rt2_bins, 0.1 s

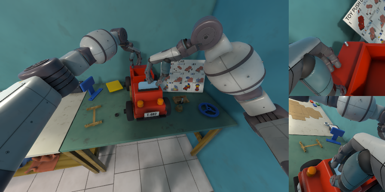R 601 -120 1159, -1 16 -99, 67 73 12, 18, tips 21 39 153, 34 76 154, 10 77 154. L 998 -56 1079, 1 0 -100, -71 70 -1, 47, tips 22 -24 153, 34 -91 154, 8 -92 154. Base. Head -9 41. Camera 214 -13 1413, 74 -11 -66, -15 -99 0

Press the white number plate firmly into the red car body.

0 124 128 123 126 127 142 217 128 128 128 128 128 128 128 128 128 128 128 128 128 128 128 153 128 128 128 128 128 128 128 128 128 128 128 128 128 128
